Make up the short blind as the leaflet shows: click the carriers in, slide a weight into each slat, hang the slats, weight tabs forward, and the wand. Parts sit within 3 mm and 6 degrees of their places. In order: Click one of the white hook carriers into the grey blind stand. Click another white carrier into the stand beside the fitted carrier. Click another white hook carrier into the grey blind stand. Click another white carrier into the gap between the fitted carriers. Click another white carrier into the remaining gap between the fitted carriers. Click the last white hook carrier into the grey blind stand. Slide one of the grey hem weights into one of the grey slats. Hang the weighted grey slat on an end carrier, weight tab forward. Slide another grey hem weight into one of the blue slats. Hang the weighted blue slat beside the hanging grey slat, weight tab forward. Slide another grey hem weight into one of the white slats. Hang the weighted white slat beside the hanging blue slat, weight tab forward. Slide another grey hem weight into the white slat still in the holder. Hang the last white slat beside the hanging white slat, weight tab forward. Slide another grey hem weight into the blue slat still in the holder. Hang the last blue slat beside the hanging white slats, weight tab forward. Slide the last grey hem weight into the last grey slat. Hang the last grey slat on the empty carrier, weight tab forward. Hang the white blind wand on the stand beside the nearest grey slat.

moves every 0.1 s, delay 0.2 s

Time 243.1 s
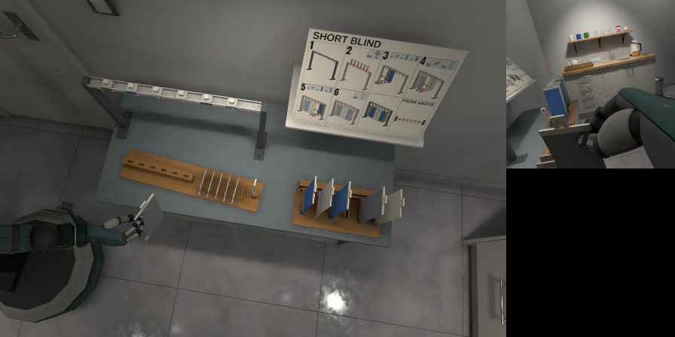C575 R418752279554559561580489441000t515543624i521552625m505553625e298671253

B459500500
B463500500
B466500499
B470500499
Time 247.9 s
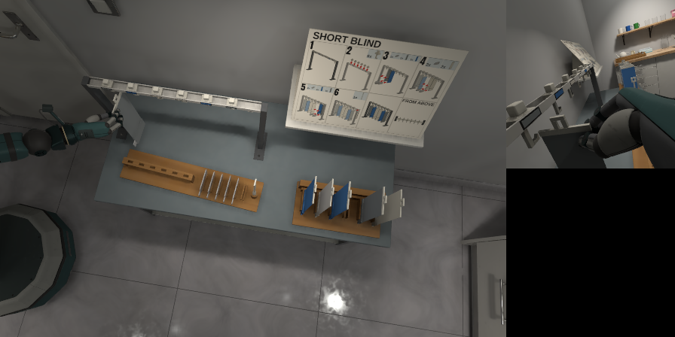C575 R393759364535550579593489465000t515543624i521552625m505553625e274706294

R499500500500500500500
hold
R500499501t506539476
R500499506
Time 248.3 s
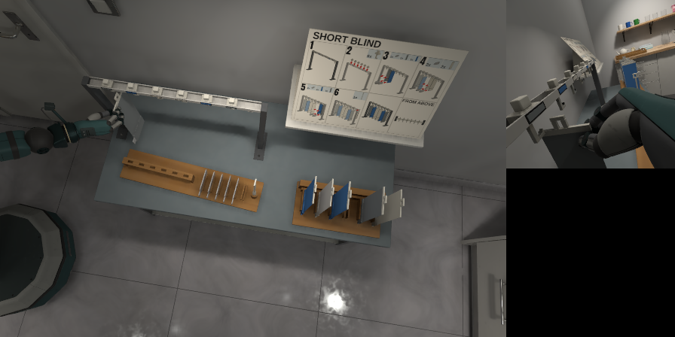C575 R393760365535550579593490466000t515543624i521552625m505553625e274706295

R499500511501499500500
R499500513501499500500
R499500511501499500500
R498499507
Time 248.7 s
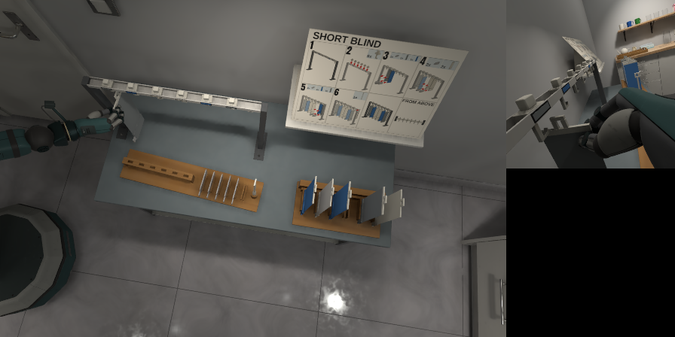C575 R393760369534549580594490466000t515543624i521552625m505553625e274709296

R495500503
R494500501
R494500501500500500500
R495501501
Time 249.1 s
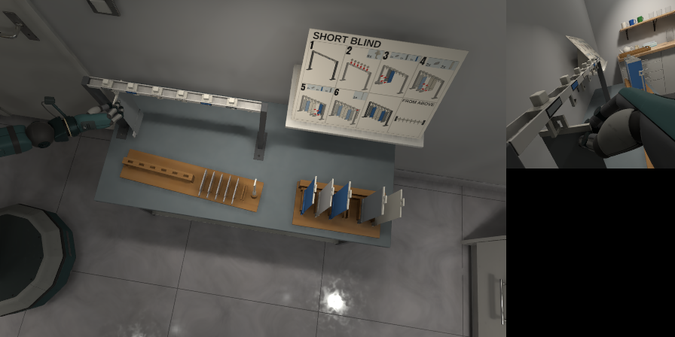C575 R392759371533549581594490467000t515543624i521552625m505553625e274709297

R496502501
R498504501500500500500
R499505500
hold
